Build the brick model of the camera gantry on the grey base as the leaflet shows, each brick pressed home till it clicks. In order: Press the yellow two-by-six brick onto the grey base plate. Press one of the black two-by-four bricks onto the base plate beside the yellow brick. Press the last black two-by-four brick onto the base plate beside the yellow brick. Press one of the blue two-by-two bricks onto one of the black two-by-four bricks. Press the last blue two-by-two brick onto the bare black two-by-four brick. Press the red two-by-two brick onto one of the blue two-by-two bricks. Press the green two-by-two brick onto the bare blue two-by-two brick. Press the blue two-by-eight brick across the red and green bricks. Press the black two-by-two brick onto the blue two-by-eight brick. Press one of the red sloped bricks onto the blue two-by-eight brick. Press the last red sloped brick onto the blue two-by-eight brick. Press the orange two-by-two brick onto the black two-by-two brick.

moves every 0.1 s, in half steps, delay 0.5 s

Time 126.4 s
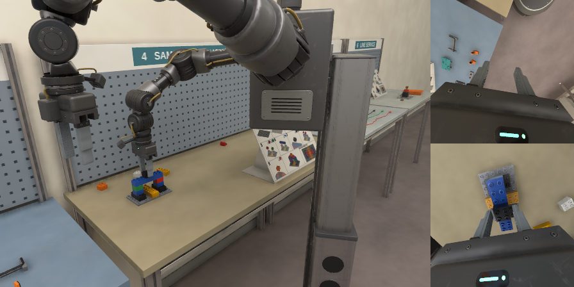C519 R427622512500600500430500571050e467518545 L429553381500600500582500443053e468467336

R502472501
R503462505
R509460515500502500540
R524470540500508500500
R540486568500520500500
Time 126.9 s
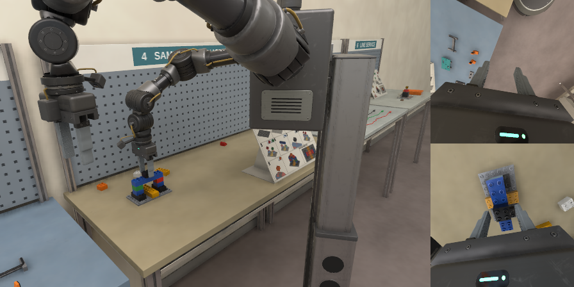C519 R427622512500600500430500571054e467518545 L429553381500600500582500443053e468467336

R555502594498538499500
R562508607498556499500e550502610
R567512611500566500500
R567512611500568500500
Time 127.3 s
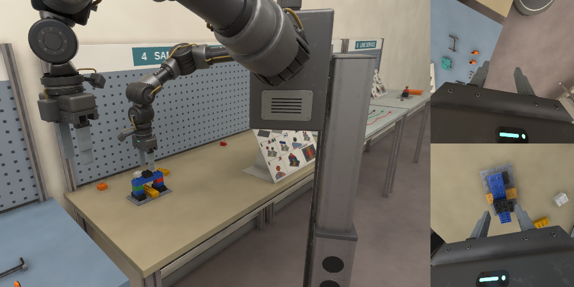C519 R429614514500600500431500572057e468513548 L429553381500600500582500443053e468467336

R568512609500568500500
R567510611500570500500
R567512611500570500500
R566512613500570497460
